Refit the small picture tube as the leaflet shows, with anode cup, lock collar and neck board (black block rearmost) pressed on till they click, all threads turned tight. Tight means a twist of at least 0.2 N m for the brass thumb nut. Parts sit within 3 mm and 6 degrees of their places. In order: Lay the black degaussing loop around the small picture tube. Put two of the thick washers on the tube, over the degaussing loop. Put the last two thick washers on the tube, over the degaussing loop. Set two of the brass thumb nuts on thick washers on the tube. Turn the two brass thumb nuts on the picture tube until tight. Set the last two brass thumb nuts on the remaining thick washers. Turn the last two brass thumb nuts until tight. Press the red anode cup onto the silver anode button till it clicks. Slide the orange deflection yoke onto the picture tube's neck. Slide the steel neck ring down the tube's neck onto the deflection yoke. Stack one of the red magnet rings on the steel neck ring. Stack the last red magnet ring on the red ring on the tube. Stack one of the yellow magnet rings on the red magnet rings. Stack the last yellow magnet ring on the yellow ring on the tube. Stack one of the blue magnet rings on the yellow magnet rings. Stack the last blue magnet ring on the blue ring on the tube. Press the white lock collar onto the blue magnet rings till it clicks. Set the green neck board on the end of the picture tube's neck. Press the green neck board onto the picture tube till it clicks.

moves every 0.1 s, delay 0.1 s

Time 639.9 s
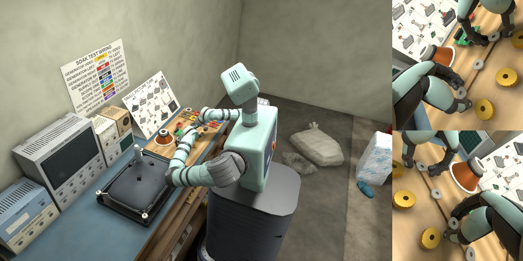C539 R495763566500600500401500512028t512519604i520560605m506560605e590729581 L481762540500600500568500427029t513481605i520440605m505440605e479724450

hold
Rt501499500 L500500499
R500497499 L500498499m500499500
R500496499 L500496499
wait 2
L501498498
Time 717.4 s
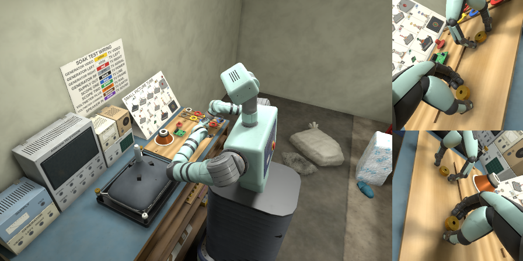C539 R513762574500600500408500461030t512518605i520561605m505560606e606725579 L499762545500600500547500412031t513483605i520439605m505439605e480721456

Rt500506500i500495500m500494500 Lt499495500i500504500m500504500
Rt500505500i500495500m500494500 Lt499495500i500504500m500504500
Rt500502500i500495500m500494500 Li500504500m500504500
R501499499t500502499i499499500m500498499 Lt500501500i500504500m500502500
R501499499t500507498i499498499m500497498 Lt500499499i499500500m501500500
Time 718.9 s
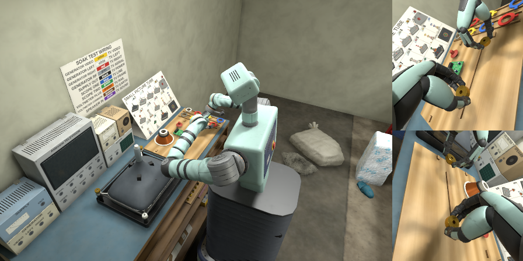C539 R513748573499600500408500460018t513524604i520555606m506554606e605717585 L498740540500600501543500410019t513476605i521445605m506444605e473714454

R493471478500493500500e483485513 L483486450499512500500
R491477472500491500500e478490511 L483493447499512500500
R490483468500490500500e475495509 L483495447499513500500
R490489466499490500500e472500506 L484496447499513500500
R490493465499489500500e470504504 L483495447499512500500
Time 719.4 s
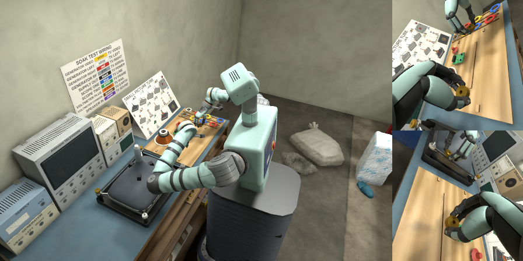C539 R509734561500600501415500448018t513524604i520555606m506554606e595710592 L489732514500600501521501402019t513476605i521445605m506444605e462712427

R489495465499489500500e467506501 L482493448499513500500
R488496465500489500500e466507499 L482489448499513499500
R489496464500489500500e464507497 L482485449499512499500
R490496464500489500500e464507495 L482481452499512500500
R489496465499489500500e463507493 L482475454499512500500
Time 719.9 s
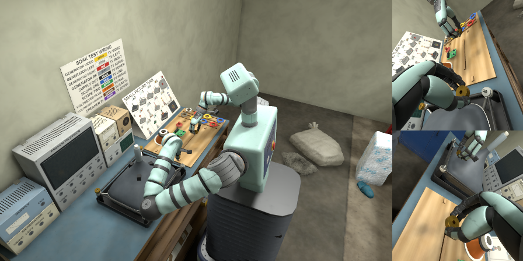C539 R502732542500600501427501432018t513524604i520555606m506554606e577713593 L479727486500600500498500400019t513476605i521445605m506444605e463706395

R489496466499489500500e463507491 L482471456500511500500
R489496465500489501500t500510498 L482471458500511499500
R489496465500490501500 L481472457499511499500
R489495465499490500500 L479479454499512500500e520480469
R490496466499489500500 L478487452499512500500e522487472
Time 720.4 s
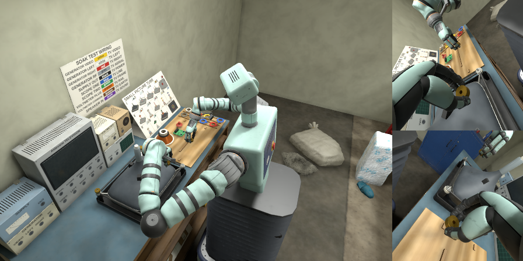C539 R495731521500600501444501417018t513523605i520555606m506554606e553716586 L467712460499600500475500403019t513476605i521445605m506444605e473689368

R490496466500489501500 L477498451499512500500
R490496466500489501500 L478507452500513500500
R489496466499489500500e468503476 L479515453499512500500t502490497
R489496466499490500500e470503474 L480521455499511500500
R491498468500490501500e474501475 L481527457499511500500
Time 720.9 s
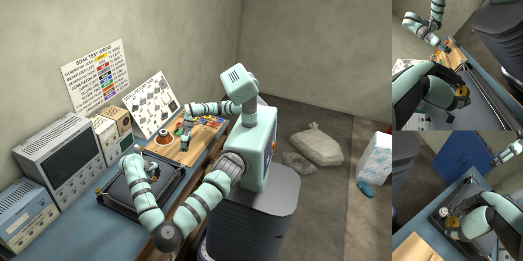C539 R489730503500600500461501408018t513523605i520555606m506554606e538716577 L456714436500600501455501411019t513476605i521445605m506444605e483687358

R493500473500491501500e480502478 L482530461499510500500
R495505483499494500500 L486531468498509500500
R498509492 L491529477498506500500
R501509498 L496521488499503501500
R502505501500500501500 L500512496
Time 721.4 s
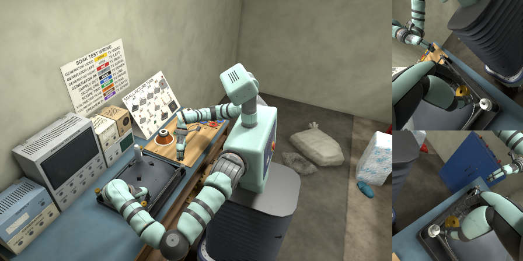C539 R485732491501600500474500404018t513523605i520555606m506554606e529718567 L447730417501600501440501420018t514476605i521445605m506445605e487693355

R502502501 L501505499
hold
Lt500491498m499506498
hold
hold
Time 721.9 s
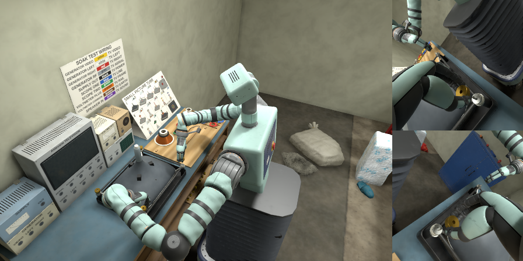C539 R485734491500600500474500403018t513523605i520555606m506554606e530719566 L447734416500600500440500420018t514476605i521445605m505445605e488695356

hold
R502498501 L503498501
R502498502 L503498502
hold
hold
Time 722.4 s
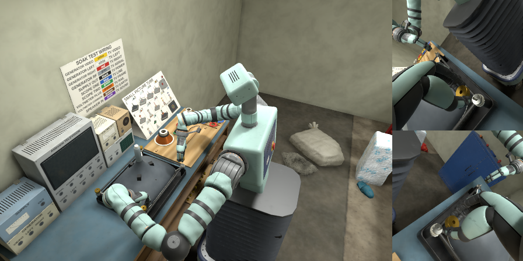C539 R485734491500600500474500404018t513523605i520555606m506554606e530719567 L447734417500600500440500420018t514476605i521446605m505445605e488695356

Lt499490497
hold
R502501501 L502500500
R503507502 L501506498
R504510502 L500510497
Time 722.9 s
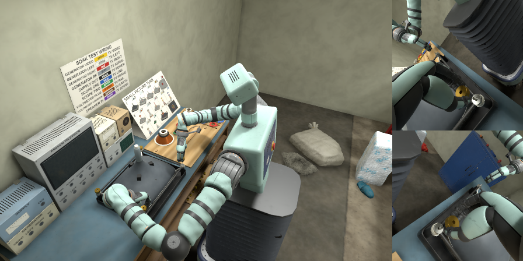C539 R486736492500600500474500404018t513523605i520555606m506554606e531720567 L447736416500600500440500420018t513476605i521446605m505445605e488696356

R503510502499500499500 L500510496501500499500
R502508502 L501508498
R500506500 L501506502
R499504498 L502503504
R499503498 L502502504
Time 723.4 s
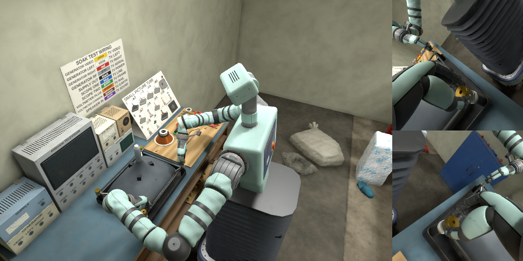C539 R486741492501600499474500403018t513523605i520555606m506554606e533723566 L447740416501600501440502420018t513476605i521446605m505445605e489699356

R499501499 L501501503
R501500499
L501499501
R502499501 L501499500
L502499499
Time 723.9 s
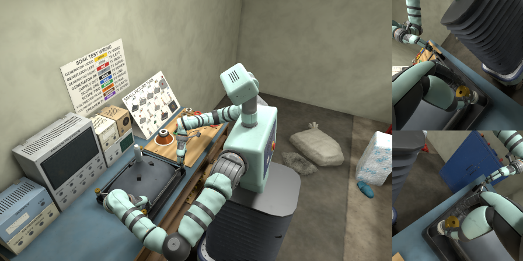C539 R485742491501600499474500404018t512523605i520555605m506554606e533724566 L447741416501600501440501420018t513476605i520446605m505445605e488700357

R501499502
L502498501
R500498500
L502498501
R501499500 L501499501
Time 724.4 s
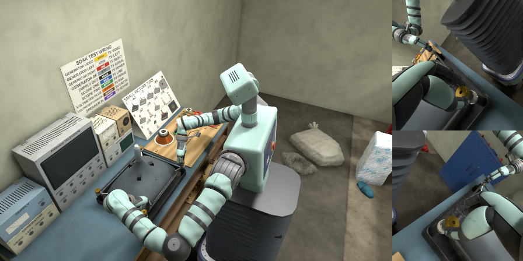C539 R485742491501600499474500404018t512523605i520555605m506554606e533724566 L447741416501600501440501420018t512476605i520446605m505445605e489700357

R502500500 L501500501
R502502500 L501501501
R502502501 L501502501e501507502
R501501501
hold
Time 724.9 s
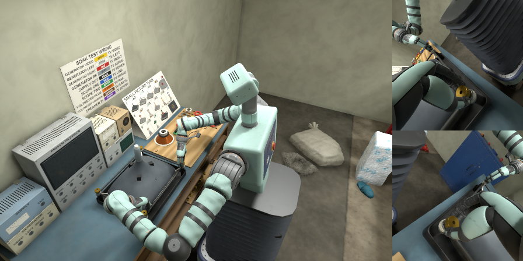C539 R485743491501600499474500403018t512523605i520555605m506554606e534724565 L447743416501600501440502420018t513477605i521446605m505445605e489701357

hold
Rt500506498i500498499m499497499 Lt500494499i499502499m500503499
Rt500501500i500499500m500499500 Lt500499500i500501500m500501500
Rt500499500i500501500m500501500 Lt500501500i500499500m500499500
Rt500498500i500502500m501502500 Lt500501500i500498500m500498500
Rt500498500i500503500m500503500 Lt500502500i500497500m500497500
Rt500497500i500503500m500503500 Lt500502500i500497500m500497500
Rt500493500i500507500m500508500 L502498500t500508499i500492500m500492500
Rt500489500i500512500m500512500 Lt500512500i500487500m500488500
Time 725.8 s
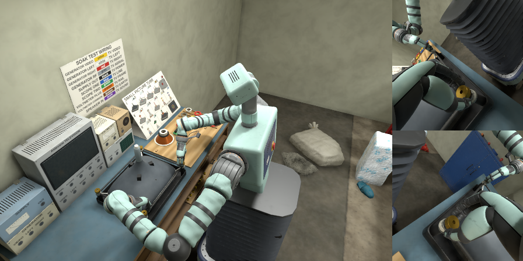C539 R485743491501600499474500404026t512520605i520558606m506557606e534724565 L447743417501600501440501420025t513480605i521443605m505442605e489702357

Rt501489500i500512500m500512500 Li500488500m500488500
Ri500508500 Lt500507500
hold
Li499499500
hold
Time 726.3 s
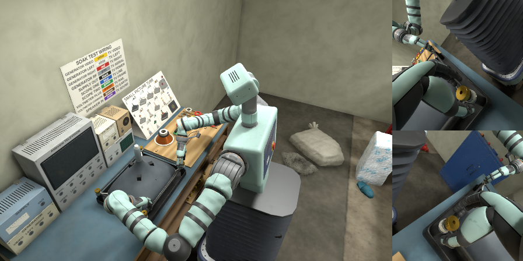C539 R485743491501600499474500404050t513508605i520571606m506570606e534724565 L447743417501600501440501420050t513492605i520430605m505429605e489702357

hold
R500499498 L504499502
R496501493501500501500e496504490 L510501504499500501500
R497502489e495505488 L511501508
R505501487500500501500 L504500513
R510499487 L498499516
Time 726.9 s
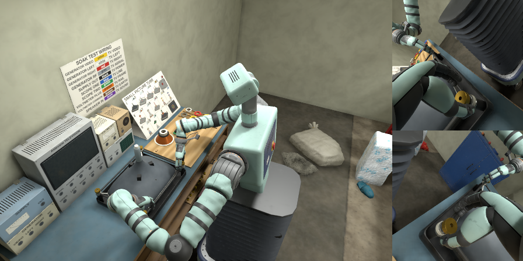C539 R484744488500600500474500404051t513507605i520571606m506570606e533726562 L450744419500600500440500420050t513492605i520430605m505429605e489703357

R509498487t501503500 L499498516
R504498486t502507500 L504498515t497494500
R499499486t501510500 L510498512t498490500
R494498489t498511500 L514498507t501488500
R489498494t495511500 L515498501500500500500t505489501
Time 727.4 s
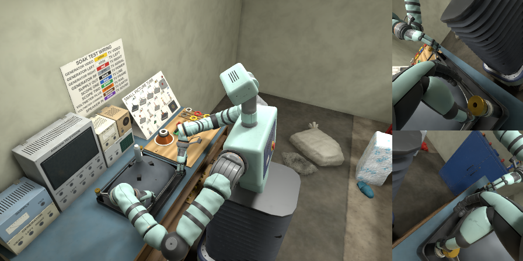C539 R486744482500600500474500404055t517502604i520571606m506570606e531727558 L450744426500600500440500420056t508498604i520430605m505429605e487704360

R487498499t493508499 L514498495t508492501
R488499506t492503499 L510499490t509497501
R492499512t493499499 L505500487
R497499515t494495500 L498500487t506504500
R504500515t496492501 L493499490t501505500
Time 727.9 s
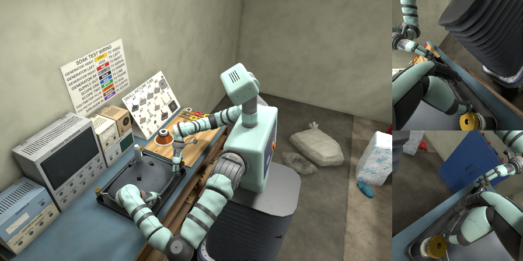C539 R480744482500600500474500404040t512517603i520571606m506570606e528725557 L455744423500600500439500420043t514485605i520430605m505429605e491703356

R510500513t499490501e509504508 L490498494t499508500
R513499508t502489501e509505506 L488498499t496509500
R515499501t507490501 L489498506t494509500
R514499495t510493501 L492498511t491506500
R510498490t512498501 L497498514t490501500
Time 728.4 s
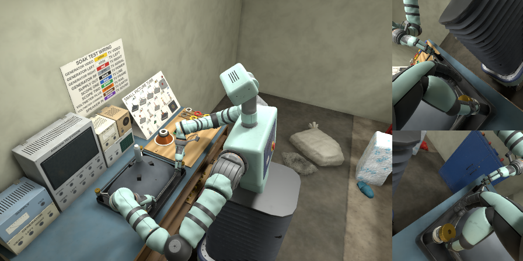C539 R485744486500600500474500403055t504503603i520571606m506570606e532726561 L449744421500600500440500420055t520497604i520430605m505429605e488703358

R505498487t511504501 L503498514t490496500
R500499486t508508501 L509498512t493492500
R494498489t503510500 L513498507t498491500
R489498494t499511500 L515498501t502490500
R488498500t497510500 L514498496t506491501
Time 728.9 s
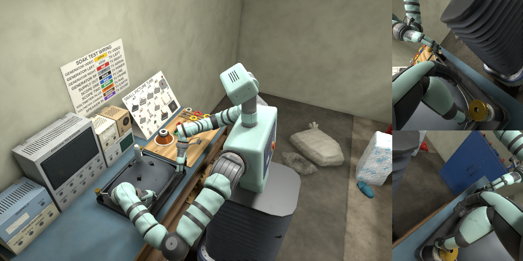C539 R484744480500600500474500404054t521504604i520571606m506570606e529726557 L452744426500600500439500421054t504496603i520430605m505429605e488704359

R489499506 L511499490t509494501e510501493
R492499511t493502500 L505500487t510498501
R496500515t491497500 L499500487t510503501
R501500516t489492501 L493500489t507507501
R508501515t489485501e511504508 L488500494t504509501
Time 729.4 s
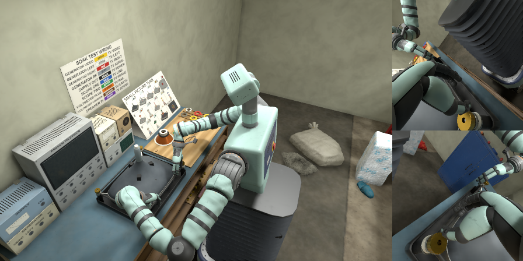C539 R481744483500600500473500404034t518524603i520571606m506570606e529725559 L455744421500600500439500420041t515483604i520430605m505429605e492703356

R513501512t492479502 L487499501t500510501
R515501507t497473502 L490497507t498508500
R515501500t502470502 L494497511t495505500
R514501493t509472501 L499497514t493502500
R509500488t516484500 L505497514t492497500
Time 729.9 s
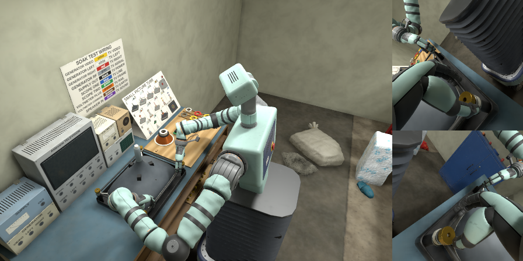C539 R485745485500600501474500403055t497502602i520571606m506570606e532727561 L448744422500600500440500420057t519499604i520430605m505429605e487704359

R501498485t518496501 L510497511t493492500
R494498487t515503501 L513498507t497489500
R490498493t510509501 L515498501t502488500
R488498499t501513501 L515498495t506490500
R488499505t497513501 L511499490t509493501
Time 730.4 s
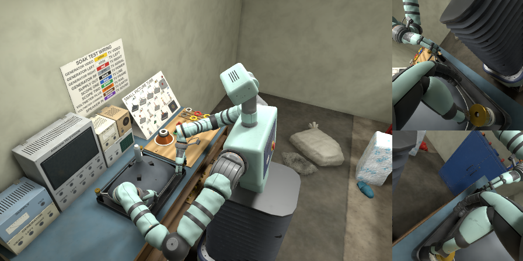C539 R483745480500600500474500404064t526494602i520571606m506570606e529726556 L454744426500600500439500421049t505491603i520430605m505429605e489704358

R491499510t493513501 L505500487t509498501
R494500515t488510501 L498501486t508502501
R498500516t484506502e506502507 L492500490t504504501
R504500515t482501502 L488499496t500506501
R508501512t479496502 L487499502t498505500
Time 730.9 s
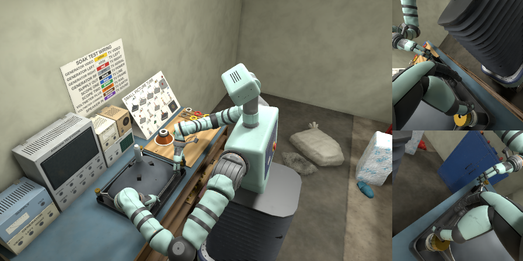C539 R482744484500600500473500404042t533516602i520571606m506570606e531726560 L454744419500600501440500420046t516488605i520430605m505429605e491702356

R510501506t479492502 L488499507t496504500
R509501499t480491501 L491498511t493503500
R506500492t479494500 L496498514t491499500
R503500488t479496498 L503499514t490494500
R498499488t481500498 L510498512t493491500
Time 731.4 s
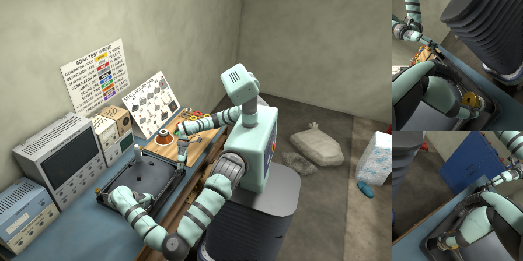C539 R487745483500600500473500404053t515504604i520571606m506570606e532727559 L448744424500600500440500420058t513500604i520430605m505429605e486704360

R492499490t483505498 L514498508t498490500
R487499494t483508498 L515499502t503490500
R484499500t482511498 L513500495t506492500
R483499507t479512498 L509500490t507496500e511500492
R486501513t477506497 L503500488t507500500
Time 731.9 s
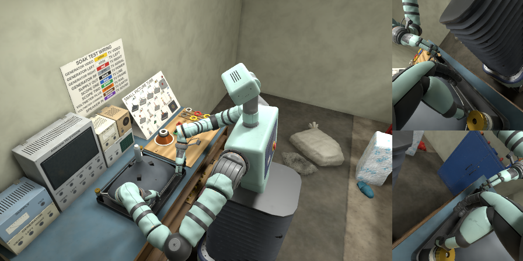C539 R483744480500600500472500404046t513512604i520571606m506570606e528726556 L455744425499600500439500420044t508486604i520430605m505429605e490704357

R496500516t492499498 L498499488t506504501
R505498514t509496502e508502508 L494500489t504509501
R511498509t514495503e509503507 L490500492t502513501
R512498505t513496502e507503506 L488500497t497516501
R512498499t510498501 L488499505t494515501
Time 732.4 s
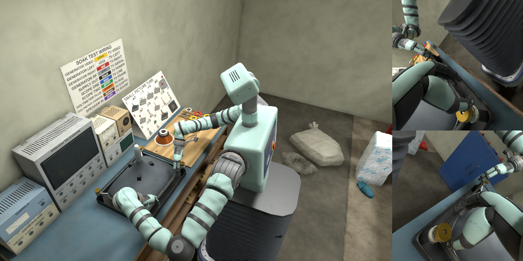C539 R483745486499600500474500404050t504508604i520571606m506570606e532726560 L452744420500600500440500420043t520485604i520430605m505429605e490703357

R512499493t510501501 L491498512t491511500
R513498489t512505501 L495497516t490505500
R512498489t511509501 L499497514t491498500
R507498493t507512500 Lt496495500
Rt500505500 Lt500493500
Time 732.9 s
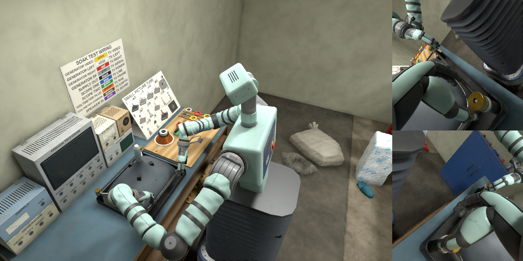C539 R488745483500600500474500403051t516507605i520571606m506570606e532727560 L448744425500600500440500420057t511499604i520430605m505429605e486704360

Rt496501500 L501499501t502494500
Rt495498500
Lt502498500
R502499502 L501498499
R505499510 L494498492
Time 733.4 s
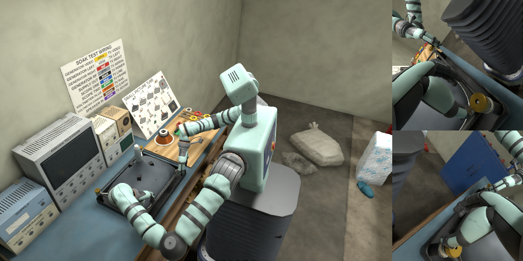C539 R488745483500600500474500403049t513509605i520571606m506570606e532727560 L448744426500600500439500420051t512493604i520430605m505429605e486704361

R508498519 L489498484
R502498516 L505498479
R495499508 L525498477
R491499504 L528498492
R490498503 L520499510
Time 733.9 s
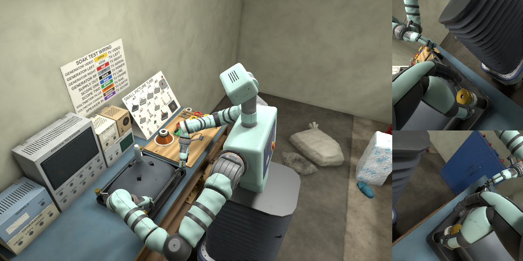C539 R487745489500600500474500403050t513508604i520571606m506570606e535726564 L452744416500600500440500420051t512492604i520430605m505429605e492701354

R490498504e496499495 L505499514
R490499504 L491499507
R490500503 L486498505
R490499502 L488498508
R492498492 L491498513t491497500e489509512
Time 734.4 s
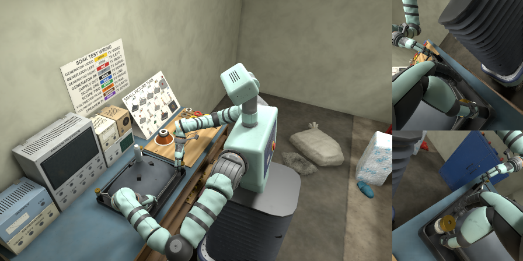C539 R481745490500600500474500403050t513508604i520571606m506570606e532725562 L451744421500600500440500420054t520496604i520430605m505429605e488702358

R496498482 L494498516t490494500
R504499488 L492498505t491490500
R514499500 L490498489t496490500
R518498502 L506497478t501498500
R518498497t505501501 L526498476t503501500
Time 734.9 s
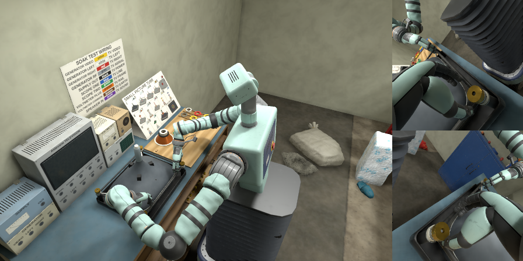C539 R482745487500600500474500403051t508507604i520571606m506570606e532726561 L445744421500600500440500420048t509490604i520430605m505429605e488702358

R516498491t508503501 L529498491
R514498489t509507501 L520498510t502502500
R511499501t507510501 L504499513
R506500517t502506500e511503511 L490499507
R489499521t499501500e503499507 L486499506
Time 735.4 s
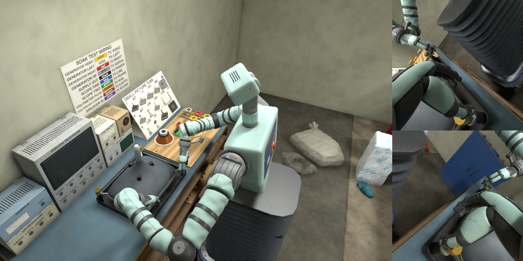C539 R489745485499600500474500403049t515509605i520571606m506570606e535727563 L454744420500600500440500420050t515492604i520430605m505429605e491702356

R471499514t497499500e490493497 L488498509
R474499498e484494488 L491498513t492498500
R488499484e486498484 L494498515t490494500
R503498488e495501492 L492498504t490490500
R514497499e505502502 L490497489t495490500
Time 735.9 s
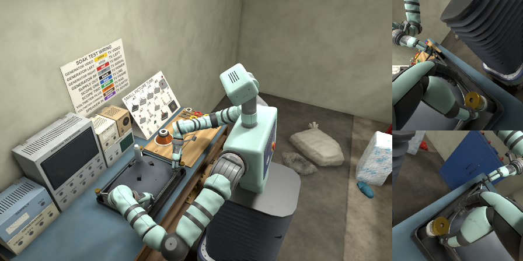C539 R479745486500600500474500403050t512508605i520571606m506570606e530725559 L447744424500600500440500420054t512496604i520430605m505429605e485703360

R518498501e508504505 L507498479t501497500
R518498497t505500500e506504502 L526498476t503500500
R516498491t508502500 L528498491t504502500
R513498489t510506500 L520498510
R511499501t508510500 L504499513
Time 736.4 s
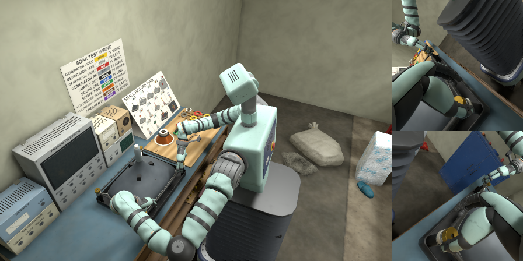C539 R486745485499600500474500403057t509501604i520571606m506570606e533727561 L453744417499600500440500420049t511491604i520430605m505429605e493700354

R507500516t503507500 L490499507
R489499520t499501501 L486498506
R471499514t497499501 L488498509t496500500
R473499498t497498500e485496487 L491498513t491499500
R488499484e487500482 L493498515t490495501
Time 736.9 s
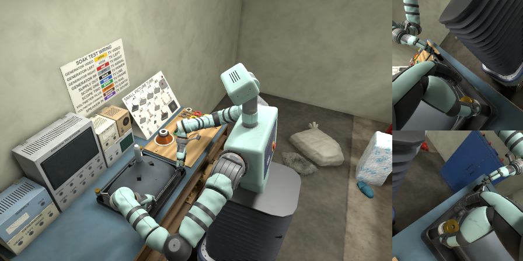C539 R481745489500600500474500403049t514509605i520571606m506570606e531725561 L449744421500600500440500420056t521498604i520430605m505429605e487702359

R503498488e495502491 L491498505t489490501
R514498500 L490497491t490488500
R518498502 L507497479t498496500
R518498497 L526498476t502500500e525495480
R516498491t507503501 L529498491t504502500
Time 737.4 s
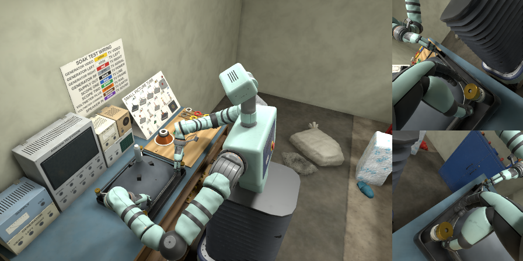C539 R483745487500600500474500403052t507506604i520571606m506570606e532726561 L446744420500600500440500420048t509490605i520430605m505429605e487701358

R514498488t508507501 L520499509
R511499500t507509501 L504499512
R506499517t502505500 L490499507
R489499521t499501500 L486498507
R471499515t497499500e490494496 L488498509
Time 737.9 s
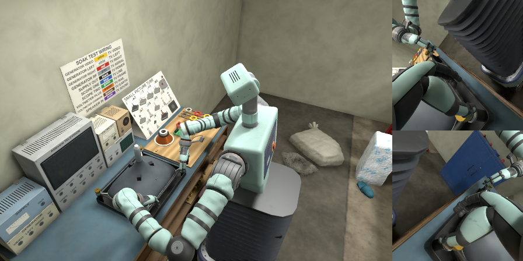C539 R488744488500600500474500404048t516509605i520571606m506570606e534726564 L452744420500600500440500420050t519492605i520430605m505429605e489702357

R473499498 L491498513t491499500
R488499484 L493498515t490497500
R502499488 L490498505t485493500
R513499500 L486497493t484487501
R518498503 L495497489t491491500
